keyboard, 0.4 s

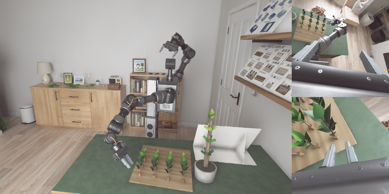R -93 741 966, 62 74 -26, -42 3 -91, 26. L 178 94 1576, -48 59 -65, -88 -35 33, 110. Base. Camera 1627, 0 29 96, 100 -1 0

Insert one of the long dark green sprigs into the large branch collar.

R> d22 f17 w1 k3 q5 l3
